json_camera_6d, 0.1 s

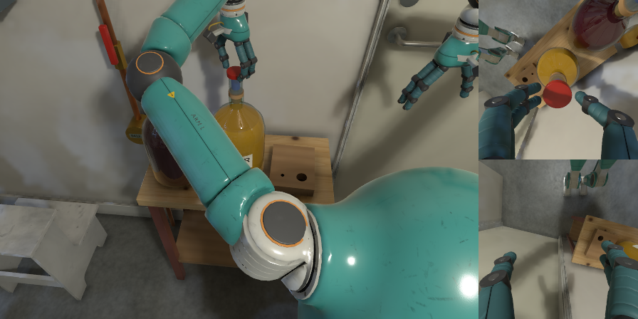R 448 -144 764, 2 66 75, -98 16 -11, 126, tips 0 -75 146, 12 74 147, -12 74 147. L -12 -231 853, 3 66 75, -66 -55 51, 52, tips 0 35 145, 12 -34 147, -12 -34 147. Base. Camera 867, -2 -66 -75
{"right": {"position": [0.448, -0.144, 0.764], "rotation": [0.193, 0.732, -0.653, -0.981, 0.157, -0.113], "gripper": 0.126, "thumb": [0.000, -0.075, 0.146], "index": [0.012, 0.074, 0.147], "middle": [-0.012, 0.074, 0.147]}, "left": {"position": [-0.012, -0.231, 0.853], "rotation": [-0.752, 0.508, -0.421, -0.659, -0.552, 0.511], "gripper": 0.052, "thumb": [0.000, 0.035, 0.145], "index": [0.012, -0.034, 0.147], "middle": [-0.012, -0.034, 0.147]}, "base": [0.000, 0.000, 0.000]}

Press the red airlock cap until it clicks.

{"right": {"position": [0.448, -0.144, 0.764], "rotation": [0.193, 0.733, -0.653, -0.981, 0.158, -0.113], "gripper": 0.126, "thumb": [0.000, -0.075, 0.146], "index": [0.012, 0.074, 0.147], "middle": [-0.012, 0.074, 0.147]}, "left": {"position": [-0.012, -0.239, 0.842], "rotation": [-0.751, 0.510, -0.419, -0.659, -0.557, 0.505], "gripper": 0.055, "thumb": [0.000, 0.039, 0.145], "index": [0.012, -0.038, 0.147], "middle": [-0.012, -0.038, 0.147]}, "base": [0.000, 0.000, 0.000]}
